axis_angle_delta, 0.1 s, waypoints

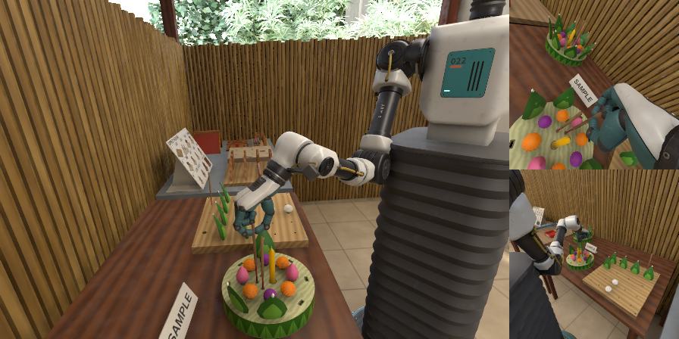R 570 -249 157, 10 0 -99, 94 -34 9, 0, tips 17 35 106, 19 53 108, 7 43 69, -10 41 61, -22 40 55. Base. Camera 888 131 493, -62 -71 -33, -74 67 -4

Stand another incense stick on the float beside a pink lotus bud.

position: 0.0 0.0 0.0; gripper: 0.1; thumb: 0.0 0.2 0.0; index: 0.0 -0.3 -0.1; middle: 0.0 0.0 0.1; ring: 0.0 -0.1 0.1; little: 0.0 0.0 0.0
base: 0.0 -0.1 0.0
